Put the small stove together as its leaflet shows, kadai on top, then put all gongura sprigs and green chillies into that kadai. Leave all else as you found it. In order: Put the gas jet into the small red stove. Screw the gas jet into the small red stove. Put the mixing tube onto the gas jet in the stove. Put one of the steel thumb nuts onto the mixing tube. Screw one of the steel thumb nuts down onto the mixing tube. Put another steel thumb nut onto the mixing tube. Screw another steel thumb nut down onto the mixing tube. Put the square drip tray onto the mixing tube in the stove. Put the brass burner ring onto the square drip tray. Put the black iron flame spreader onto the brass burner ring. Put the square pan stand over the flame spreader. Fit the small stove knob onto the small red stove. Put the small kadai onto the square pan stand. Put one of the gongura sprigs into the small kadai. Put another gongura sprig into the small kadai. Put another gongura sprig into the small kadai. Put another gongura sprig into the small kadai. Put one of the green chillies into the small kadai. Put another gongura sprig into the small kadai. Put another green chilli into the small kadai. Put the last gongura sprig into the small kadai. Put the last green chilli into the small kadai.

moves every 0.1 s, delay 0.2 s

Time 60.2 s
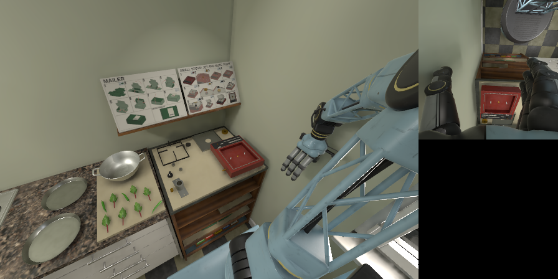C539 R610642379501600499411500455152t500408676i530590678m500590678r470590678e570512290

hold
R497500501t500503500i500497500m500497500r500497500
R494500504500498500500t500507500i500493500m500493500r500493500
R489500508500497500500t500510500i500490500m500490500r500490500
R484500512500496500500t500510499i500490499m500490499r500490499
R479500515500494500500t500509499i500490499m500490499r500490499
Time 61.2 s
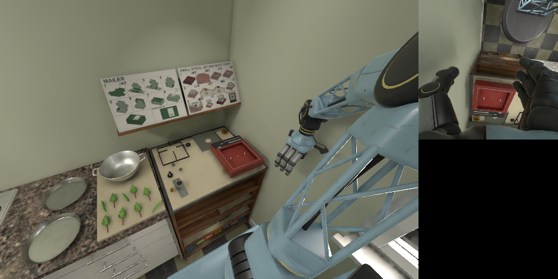C539 R600643387501600499416500446124t500423676i530571678m500571678r470571678e568512294

R470498523503484492500t500508499i500489500m500489500r500489500
R470497523504483490500t500508499i500495500m500495500r500495500
R470497524505482489500t500509500i500496500m500496500r500496500
R469496524505480489500t500509500
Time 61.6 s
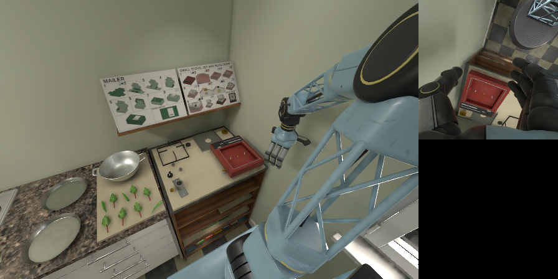C539 R587642397511599503430510429102t500432676i530558678m500558678r470558678e564511298

R468494524506479489500t500504501i500495500m500495500r500495500
R465492525507478488500t500499500i500499500m500499500r500499500
R462491524508477488500t500501500
R459490524508476488500t500504500i500499500m500499500r500499500
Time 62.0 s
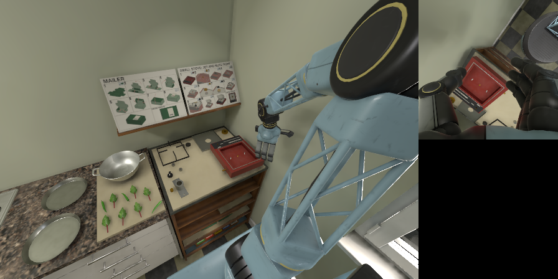C539 R574640407524596516456525414091t500439676i530554678m500554678r470554678e556509300

R457489522508475489500t500504500i500501500m500501500r500501500
R455489520508475490500
R455489516508476490500
R460491512506480492500
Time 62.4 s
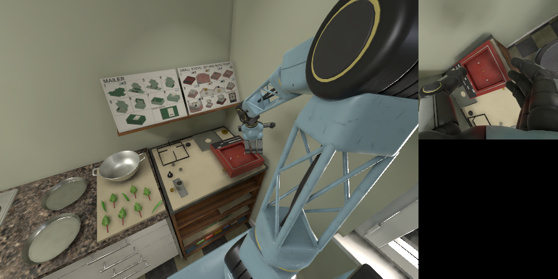C539 R557636417531588536494539408089t500442676i530554678m500554678r470554678e547508299

R468493507505484495500
R481496505503490497500
hold
R499500500
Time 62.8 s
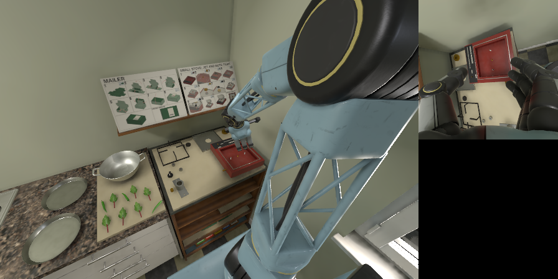C539 R542632422528582551523546414089t500442676i530555678m500555678r470555678e539506296

hold
hold
R500500500
R500500501500499500500
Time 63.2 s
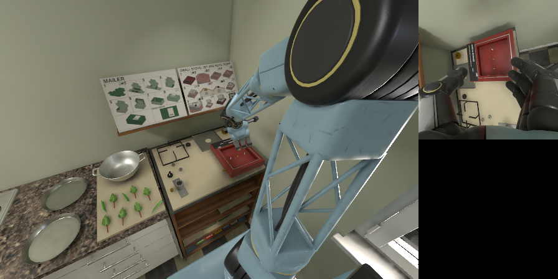C539 R541632422528581551525546415089t500442676i530555678m500555678r470555678e538506296

R499500502501497499500
R498499504501496498500
R497498506501494498500
R497497507501493497500
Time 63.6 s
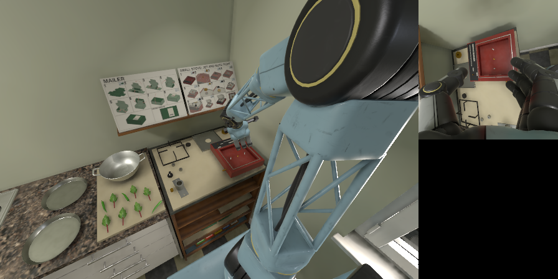C539 R540632423527581552526546415089t500442676i530555678m500555678r470555678e538506295

R496497507501491496500
R494497509502490496500
R493497510502488495500
R492496510502487494500
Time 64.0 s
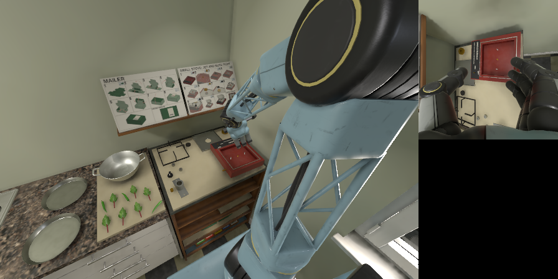C539 R538631426524579557539545420089t500442676i530555678m500555678r470555678e538506296

R490496510502485494500
R488496511502484493500e496500500
R487496511502482492500e494500501
R484496510503481492500
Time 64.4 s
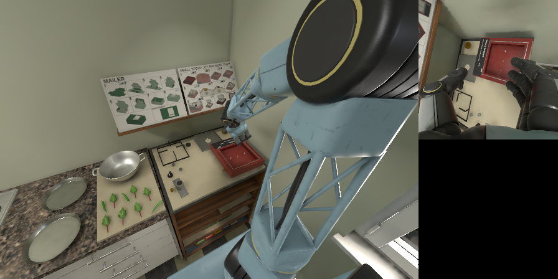C539 R535629431519575563558543431089t500442676i530555678m500555678r470555678e539506297

R483497509502480492500
R482498508502479491500
R480498507502478490500e495500501
R478499504502477490500e494500500
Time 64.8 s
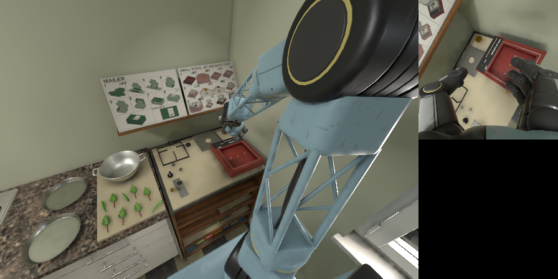C539 R528628435510572569579536451089t500442676i530555678m500555678r470555678e538506298

R475499502501475490500e495500501
R477501501501474489500e497500502
R476501501501474489500e498500503
R474502499501472488500e498501503
